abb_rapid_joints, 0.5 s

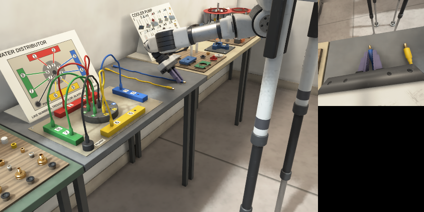R joints -40 77 106 74 -117 -99 -52, 670 -29 16, -67 -21 -71, -30 95 -1, 12. Torso joints 682. Base. Camera -303 1047 641, 64 -61 -47, -70 -72 -2
MoveAbsJ [-40.0,77.1,105.8,74.3,-117.1,-99.1,-51.6], vmax, fine, tool0;
g_MoveTo 12.2;
Set_torso [682.2];
Set_base [0.0,0.0,0.0];

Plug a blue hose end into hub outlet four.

MoveAbsJ [-41.6,88.3,103.7,88.1,-113.6,-98.8,-61.1], vmax, fine, tool0;
g_MoveTo 0.0;
Set_base [0.1,0.0,0.0];
